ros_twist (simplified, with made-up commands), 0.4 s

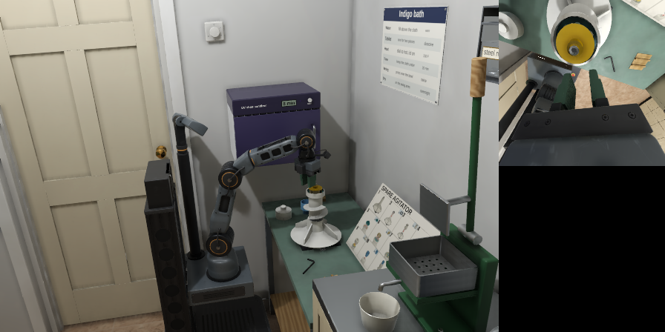R 436 -86 282, 4 2 -100, 53 -85 0, 26. Base. Camera 8 -1577 963, 12 93 -36, 99 -15 -6

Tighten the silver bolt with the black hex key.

twist: {linear: {x: -0.106, y: -0.132, z: -0.149}, angular: {x: 0.06, y: -0.05, z: 0.14}}
gripper: {position: 0.044}
cmd_vel: {linear: {x: 0.000, y: 0.000}, angular: {z: 0.000}}
